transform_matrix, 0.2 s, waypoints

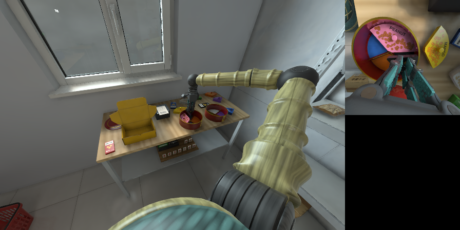R 620 -632 107, 0 0 -100, 84 -54 0, 11. Base. Camera 118 -54 639, 62 -48 -62, -62 -79 0
matrix: 0.542 0.840 -0.002 0.620 0.840 -0.542 -0.002 -0.632 -0.003 -0.001 -1.000 0.107; gripper: 0.011
base: 0.000 0.000 0.000

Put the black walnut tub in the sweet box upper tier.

matrix: 0.543 0.840 0.000 0.622 0.840 -0.543 -0.002 -0.634 -0.001 0.001 -1.000 0.078; gripper: 0.000
